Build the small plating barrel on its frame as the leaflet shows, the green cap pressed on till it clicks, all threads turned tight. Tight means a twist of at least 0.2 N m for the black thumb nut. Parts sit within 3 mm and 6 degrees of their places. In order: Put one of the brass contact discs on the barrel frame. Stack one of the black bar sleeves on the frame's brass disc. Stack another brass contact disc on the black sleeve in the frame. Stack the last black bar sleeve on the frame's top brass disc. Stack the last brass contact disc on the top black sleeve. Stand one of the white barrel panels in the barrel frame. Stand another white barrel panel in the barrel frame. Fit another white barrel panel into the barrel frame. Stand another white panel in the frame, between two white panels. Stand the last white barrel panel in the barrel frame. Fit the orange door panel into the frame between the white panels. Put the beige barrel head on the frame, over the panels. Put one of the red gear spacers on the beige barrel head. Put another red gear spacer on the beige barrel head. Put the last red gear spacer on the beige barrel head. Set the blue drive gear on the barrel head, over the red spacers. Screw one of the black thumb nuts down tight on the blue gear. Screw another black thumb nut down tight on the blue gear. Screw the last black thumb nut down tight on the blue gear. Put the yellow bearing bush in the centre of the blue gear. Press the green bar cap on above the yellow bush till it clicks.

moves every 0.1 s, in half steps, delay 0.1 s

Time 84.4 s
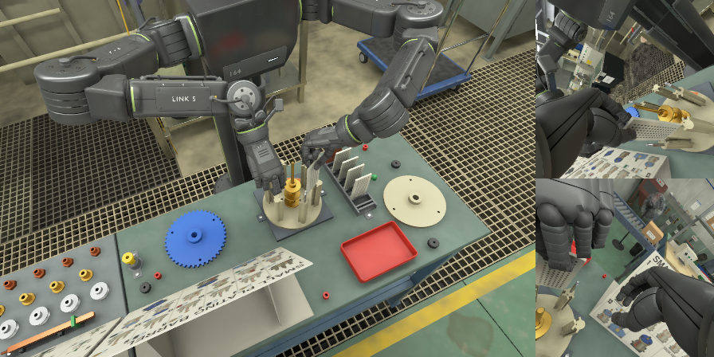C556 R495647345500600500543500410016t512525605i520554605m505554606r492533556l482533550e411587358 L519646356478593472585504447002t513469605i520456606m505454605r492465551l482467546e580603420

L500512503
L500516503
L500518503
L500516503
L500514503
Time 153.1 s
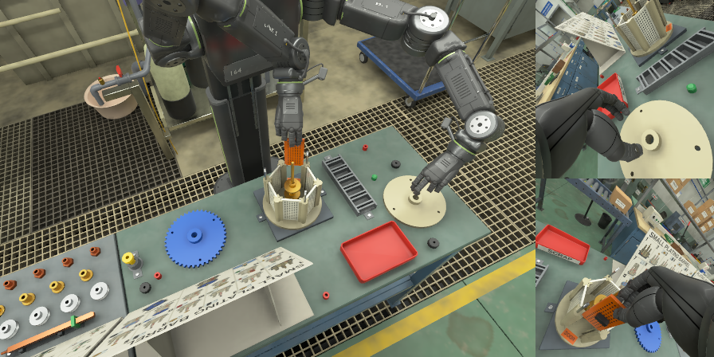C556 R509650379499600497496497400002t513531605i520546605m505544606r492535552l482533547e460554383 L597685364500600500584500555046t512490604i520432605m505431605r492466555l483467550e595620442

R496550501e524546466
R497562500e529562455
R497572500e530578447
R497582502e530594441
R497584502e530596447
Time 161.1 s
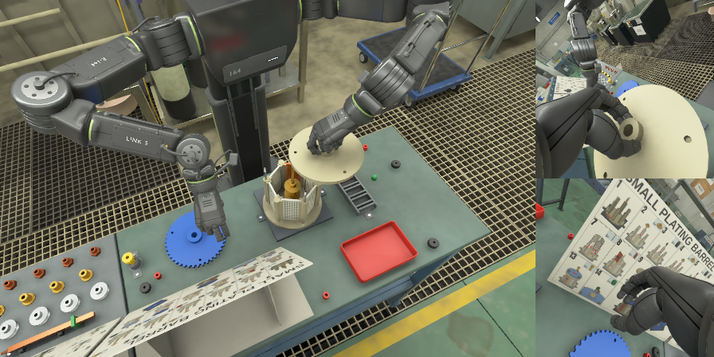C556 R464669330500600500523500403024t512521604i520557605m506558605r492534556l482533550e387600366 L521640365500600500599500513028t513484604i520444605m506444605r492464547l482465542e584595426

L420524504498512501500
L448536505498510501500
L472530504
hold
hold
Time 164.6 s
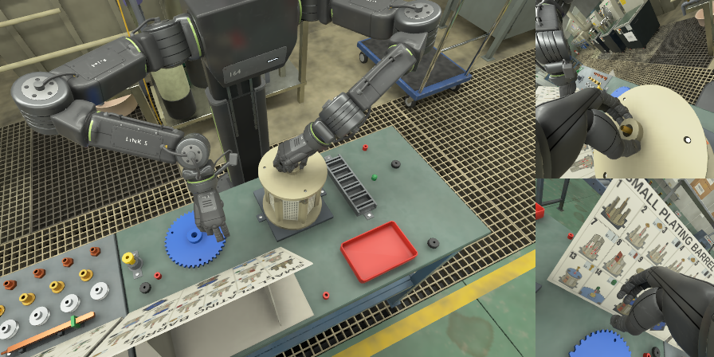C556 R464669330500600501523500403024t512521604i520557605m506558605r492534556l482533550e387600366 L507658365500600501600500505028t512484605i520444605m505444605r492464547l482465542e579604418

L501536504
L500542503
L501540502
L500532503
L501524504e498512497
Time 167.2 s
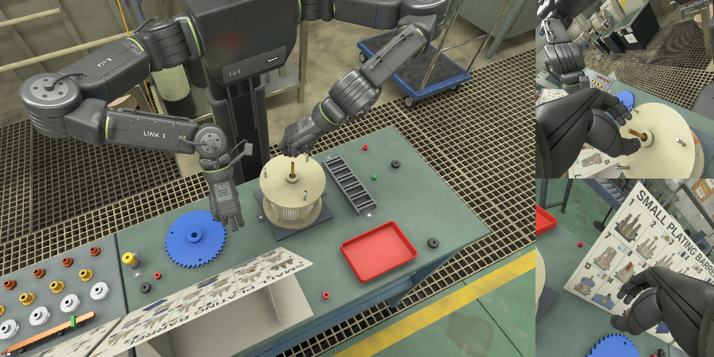C556 R474667336500600500523500403024t512521604i520557605m506558605r492534556l482533550e397597361 L513647369500600500600500505027t513481605i520442605m505442606r492466555l483467550e584599425

R638468525e648456469 L606546588t500499500i500501500m500501500r500500501l500501500e569528606
R642472507e652454481 L607556589t500495499i500503499m500502499r500500499l500500499e563534611
R641476490e648462492 L607562589t500503501i500498501m500497501r500500501l500500501e557538613
R636484471 L604566589e546538611
R630494453 L603570587502500499500e537536613
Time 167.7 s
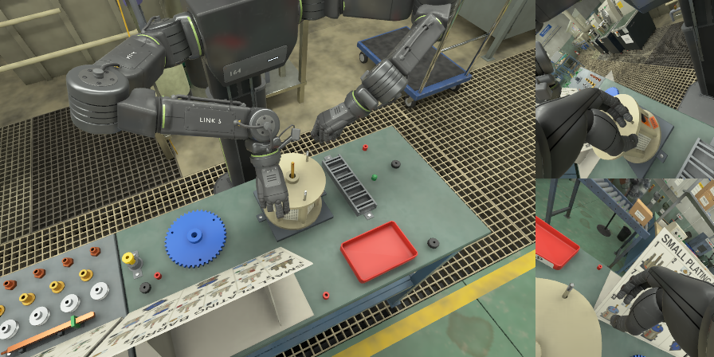C556 R501661339499600501523501403024t512521604i520557605m506558605r492534556l482533550e425589355 L533655385499600500600501505019t513476604i520444605m505445604r492466555l482467549e597603445

R620508433 L602576586e527536608
R605524414 L600578584e522532607
R584540400e581566500 L596580582
R560558391 L595582581
R532574387 L589580576
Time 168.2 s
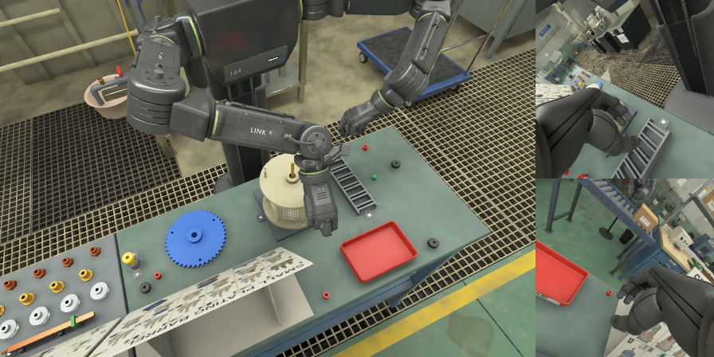C556 R525663326499600501523502403024t512521604i520557605m506558605r492534556l482533550e447593355 L553670402499600500600501505024t513479604i520442606m505442605r492466556l482467550e603610467

R509586387 L579576570
R491588396 L565566558499500498500
R479586407496500498500 L550552545
R473574425 L529534528
R473560442 L514516515
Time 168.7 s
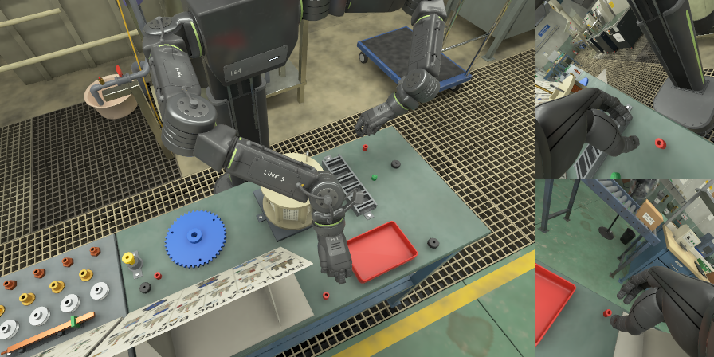C556 R529679306500600502523502403024t512521604i520557605m506558605r492534556l482533550e456610355 L569685415499600500600501505024t513479604i520442606m505442605r492466556l482467550e603614481

R476538463
hold
hold
hold
hold
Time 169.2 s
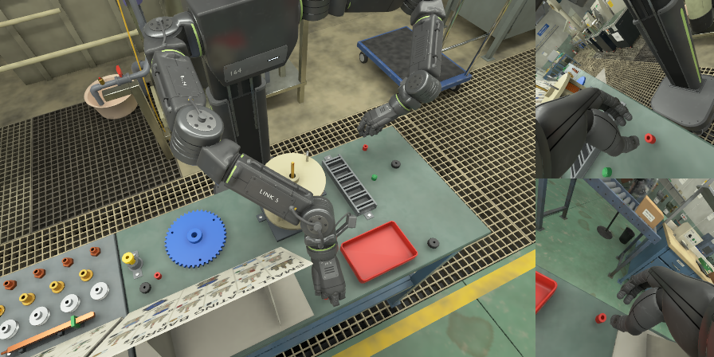C556 R526687298500600500523500403024t512521604i520557605m506558605r492534556l482533550e458616356 L571687416500600500600500505024t513479604i520442606m505442605r492466556l482467550e603615483

hold
hold
hold
R496498501 L497498500
R494498499 L494498499
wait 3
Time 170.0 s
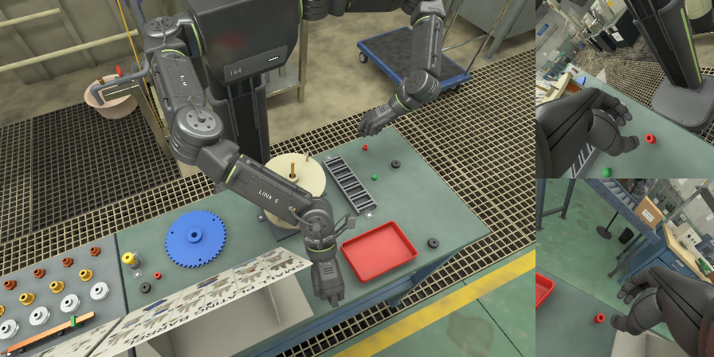C556 R526687298500600500523500403024t512521604i520557605m506558605r492534556l482533550e457617356 L571687416500600500600500505024t513479604i520442606m505442605r492466556l482467550e603615482

hold
R495516504
R494534505
R494558505e519534511 L497500500
R494570505
R495568504
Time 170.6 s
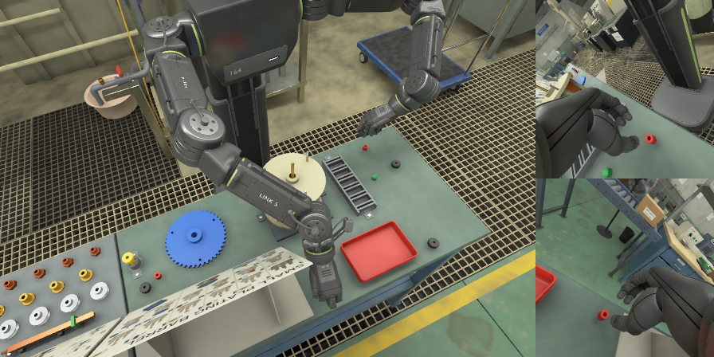C556 R525693298500600500523500403024t512521604i520557605m506558605r492534556l482533550e458619357 L571687416500600500600500505024t513479604i520442606m505442605r492466556l482467550e603615482

R497560502
R497544502
R497530502t500503500i499497500m500498500
R497518502t500505500i499495500m500496500
R497510502t500505500i500495500m500496500
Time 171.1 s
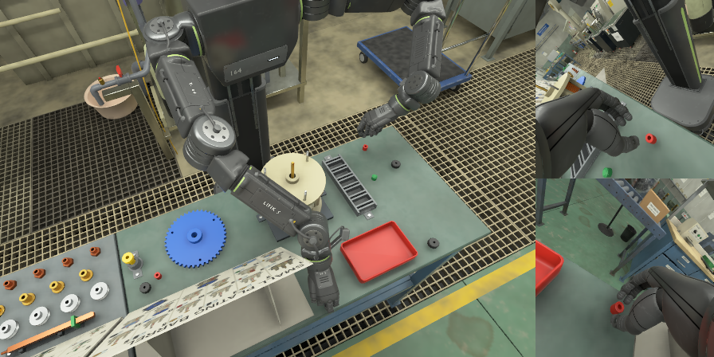C556 R525703298500600500523500403022t512522604i520556605m505557605r492534556l482533550e462626359 L571687416500600500600500505024t513479604i520442606m505442605r492466556l482467550e603615482

Rt500504500i500495500m500496500
Rt500504500i500495500m500496500
Rt500504500i500495500m500496500
Rt500499500i500499500m500496500
Ri500500499m500495500
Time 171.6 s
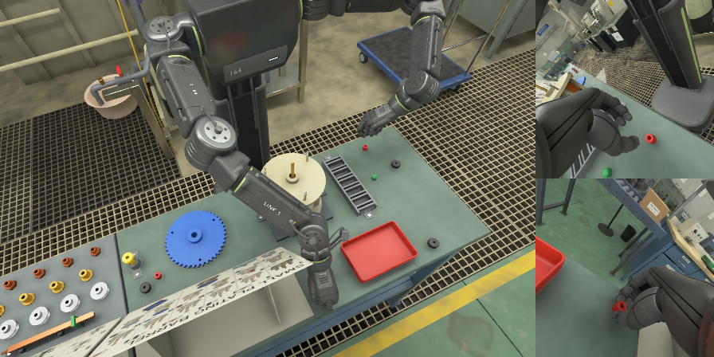C556 R525704298500600500523500403011t512527605i520550606m506551605r492534556l482533550e462628360 L571687416500600500600500505024t513479604i520442606m505442605r492466556l482467550e603615482

Rt501503499i499497499m499500500
R497496502t501510498i499495499m500499499r500500498l500500499
R500482503t501509498m500501499l501500498
R502464506t500506499i500496499m500499499r500500497
R516448521500498500500m500498499l501500498
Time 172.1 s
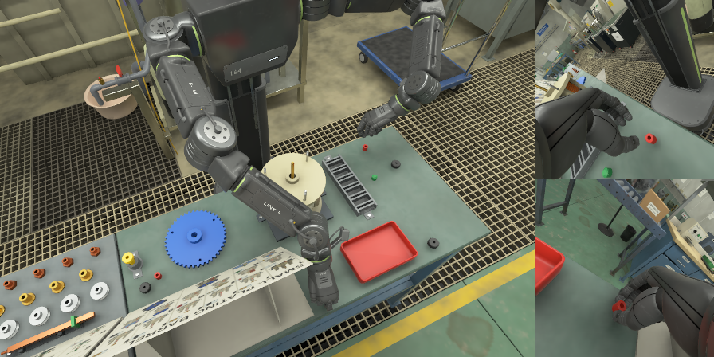C556 R525703298500600500523500403010t512528604i520550606m505550605r492534554l482533549e462627360 L571687416500600500600500505024t513479604i520442606m505442605r492466556l482467550e603615482

R529438538500496500500t501505499r500500498
R545428559500494500500r500500498l500501498e505446494
R556420576500494500500e513440497
R562414591500492500500t502507498i498495498r500501498e518436501
R561412599500492500500t502508498i498494498m500497499l500501499e521434504
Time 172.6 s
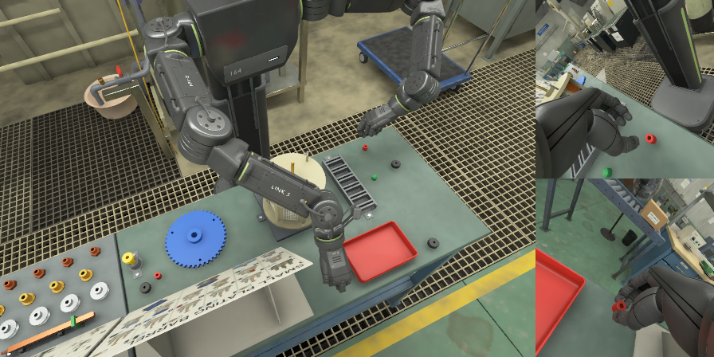C556 R534689309500600499526499404010t512527605i520550606m505550605r492534551l482534546e462616358 L571687416500600500600500505024t513479604i520442606m505442605r492466556l482467550e603615482

R556410606500492500500r500501498l500501499
R549408609503492500500l500501498
R534406613503492500500
R517406613503492500500r500501499
R489410610501492502500e477430500
